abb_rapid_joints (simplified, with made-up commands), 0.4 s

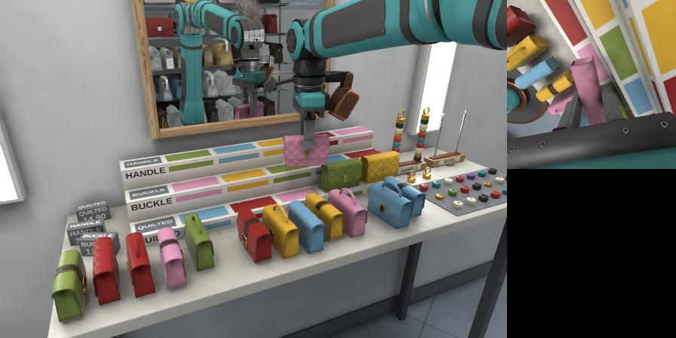R joints 6 7 93 0 81 103, 723 -74 171, -1 0 -100, 94 -33 -1, 30. Base. Camera 77 345 436, 84 -37 -40, -41 -91 -1
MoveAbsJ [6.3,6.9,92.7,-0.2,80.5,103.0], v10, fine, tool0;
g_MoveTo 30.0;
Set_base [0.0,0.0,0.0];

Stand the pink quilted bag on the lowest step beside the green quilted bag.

MoveAbsJ [5.7,8.3,96.8,-0.1,74.8,86.3], v150, fine, tool0;
g_MoveTo 0.0;
Set_base [-0.1,0.0,0.0];
